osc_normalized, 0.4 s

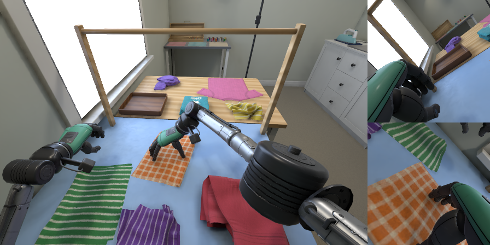R 577 118 794, 0 1 -100, -18 98 1, 96, tips 15 -11 123, 21 104 125, 4 104 125, -13 105 122, -27 102 104. L 528 342 905, 56 3 -82, -82 -2 -57, 26, tips 15 -26 124, 21 -68 125, 4 -67 125, -12 -68 121, -28 -70 109. Base. Head 6 29. Camera 157 9 1286, 79 9 -60, 10 -100 -1

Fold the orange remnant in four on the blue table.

[-0.145, -0.025, -0.008, -0.006, 0.005, 0.072, -1.00, 0.000, 0.000, 0.000, 0.000, 0.000, 0.000, 0.000, 0.000, 0.000, 0.000, 0.000, 0.000, 0.000, 0.000, 0.000, 0.000, 0.000, 0.000, 0.000, 0.000, 0.000, 0.45, 0.000, 0.000, 0.000, 0.000, 0.000, 0.000, 0.000, 0.000, 0.000, 0.000, 0.000, 0.000, 0.000, 0.000, 0.000, 0.000, 0.000, 0.000, 0.000, 0.000]
